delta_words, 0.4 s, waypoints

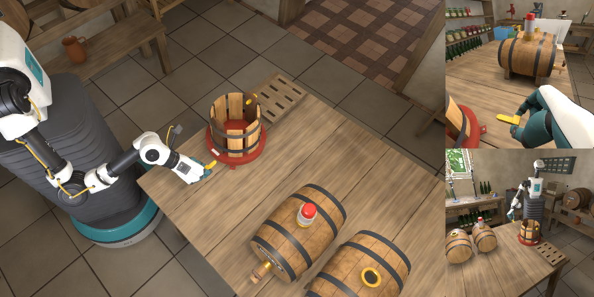R -106 992 523, 40 83 39, 70 0 -72, 6, tips 15 31 124, 16 59 125, 7 45 63, -10 43 56, -22 42 51. Base. Camera 1909, -4 85 52, 100 5 0

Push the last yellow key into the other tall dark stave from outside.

R left 20 up 47 away 96 tipaway 1 cw 1 close 6t501511497i501491497m500500501r500500500l501500500 B500500500
